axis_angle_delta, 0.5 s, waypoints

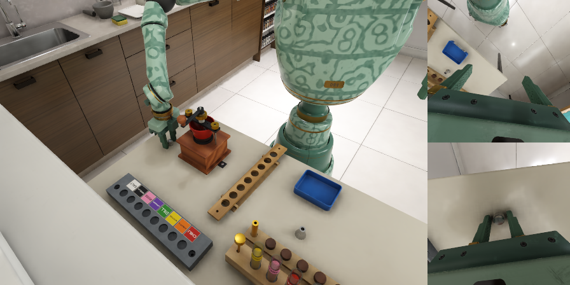R 271 -540 12, 0 0 -100, -91 42 0, 35. L 362 181 308, 0 1 -100, 0 100 1, 110. Base. Camera 917 -271 654, -71 -12 -70, -13 99 -4

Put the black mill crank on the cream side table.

right position: 0.0 0.2 4.5; rotation: 0.01 0.00 -1.00 7.0; gripper: 3.5
left position: 0.0 0.0 0.0
base: 0.0 0.0 0.0
